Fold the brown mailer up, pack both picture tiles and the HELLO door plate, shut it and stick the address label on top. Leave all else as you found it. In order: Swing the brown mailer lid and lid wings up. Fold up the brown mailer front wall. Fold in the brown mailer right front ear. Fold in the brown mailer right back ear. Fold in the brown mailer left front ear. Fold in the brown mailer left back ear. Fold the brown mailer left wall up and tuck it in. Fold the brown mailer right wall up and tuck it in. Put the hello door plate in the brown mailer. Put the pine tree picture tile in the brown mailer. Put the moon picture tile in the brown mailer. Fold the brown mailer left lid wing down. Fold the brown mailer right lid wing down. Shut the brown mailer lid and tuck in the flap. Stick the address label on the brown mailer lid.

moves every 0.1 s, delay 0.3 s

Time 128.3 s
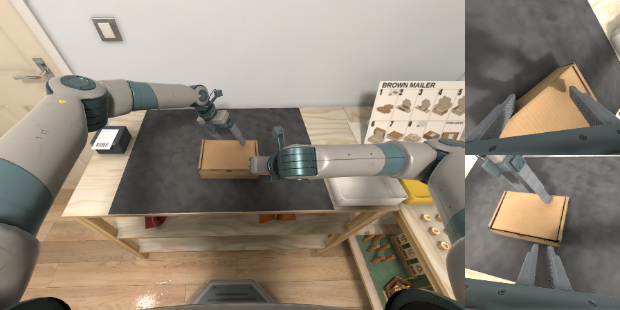C552 R518644349475584549597522511018e619591316 L500663396547588499579457456109e417566338 E499552

R519502552481502491500 L441485491515509511500
R520502553480502491500 L433494488517510513500e459463487
R519501552480502491500 L430500486517511514500e458472484
R519500550480502491500 L430502486517511515500e455484480
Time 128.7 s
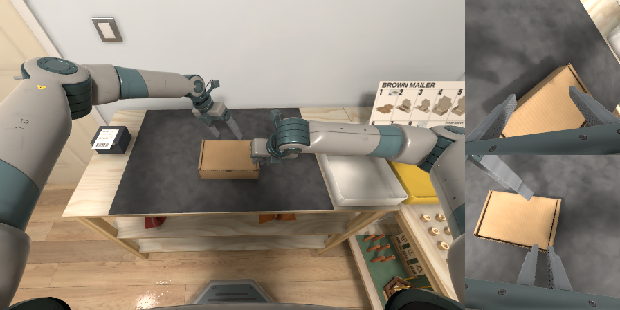C552 R523646361482592536598516507018e618583321 L493652397543590503580464451109e411555337 E499552

R517499544484502492500 L431502486517511515500e448502475
R513500534487502493500 L431502487518510515500e446509471
R508500519 L431501488518510514500e447509468
R504499508 L431500487518510514500e449513465
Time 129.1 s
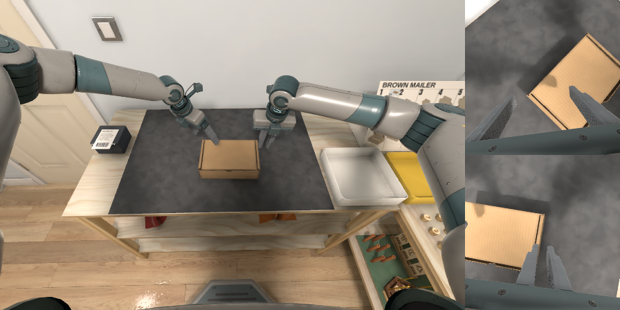C552 R530646380494599512600506502018e608575329 L470651393529594518576489436109e395544331 E499552

L431500487518511515500e450515462
L432499487518511515500e453514460
Re497500501 L432499488518511515500e457511458
R501500499500500500500e497501501 L433500488518510515500e459512455
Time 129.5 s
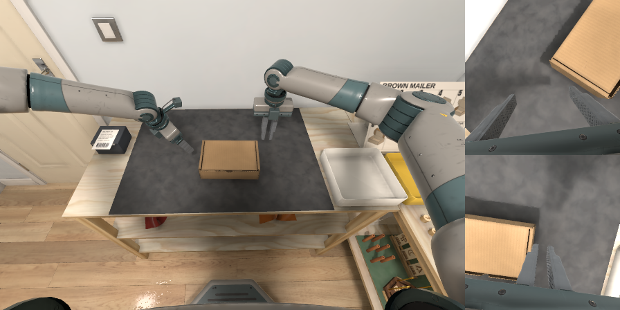C552 R534647389500600500600500499018e599573334 L445653388516592536567517428109e376547319 E499552

Re497500501 L433499488518510514500
L434499487518510514500e460522444
L433498486519511514500
L433498487519511515500
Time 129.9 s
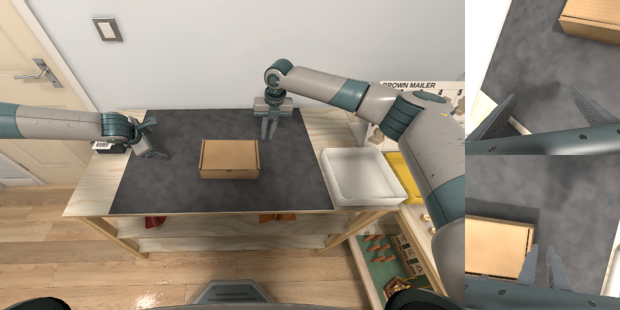C552 R534647390500600501600500499018e599573334 L421652384506584554552544427109e359551304 E499552

L433497487519510515500
L435497487519510515500
R501500499 L437496487518510514500
L440497487517510513500
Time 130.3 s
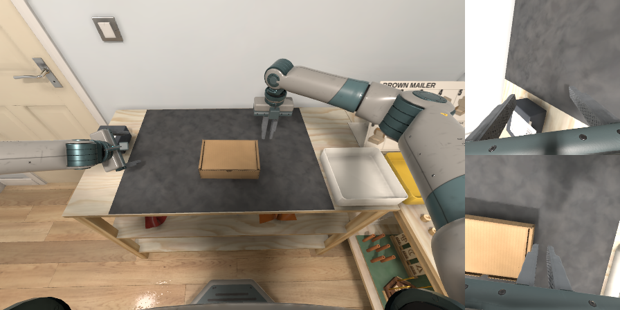C552 R534646390500600500600500499018e599572334 L397652380500570571532567434109e345558282 E499552

L447497488515509512500e491506465
L455497489513508510500e495504477
L472497492509505507500e497502486
L487498496
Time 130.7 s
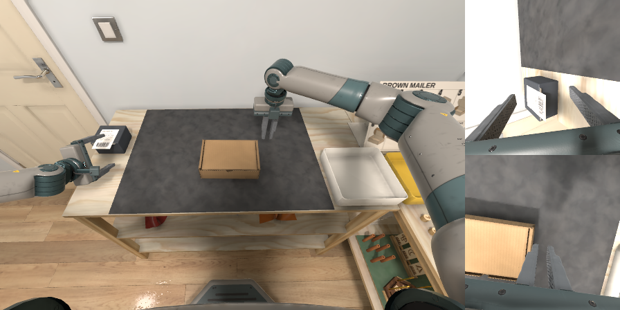C552 R534647390500600500600500499018e599573335 L374651376499553585512584447109e338562263 E499552

hold
hold
L501498499
hold
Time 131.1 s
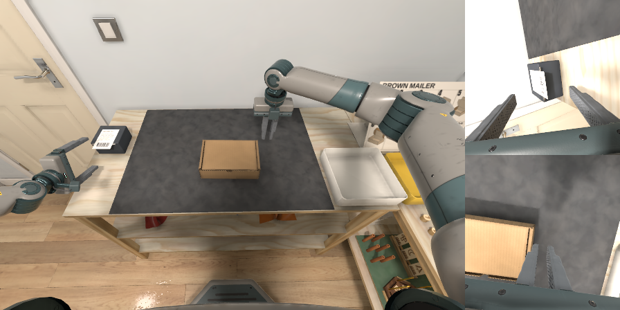C552 R534647390500600500600500499018e600573335 L362651373501543590500590457109e337563256 E499552

hold
hold
R502499499 L502498499
hold
